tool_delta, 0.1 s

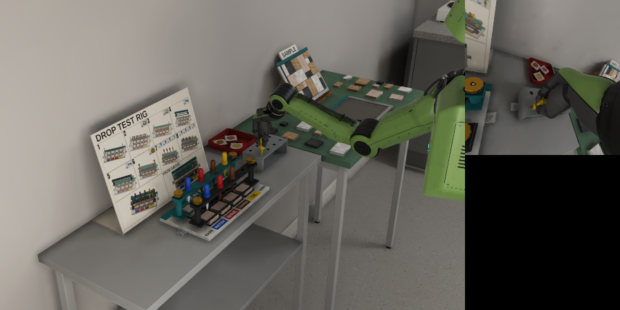R 95 877 1736, 0 100 0, -43 0 90, 7, tips 15 33 124, 24 54 125, 6 56 125, -10 41 57. Base. Camera 972, 0 47 88, 100 0 0

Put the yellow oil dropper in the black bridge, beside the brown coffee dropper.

R503498457500500501493t502512496i498495498m500494497r500500500 B500500500
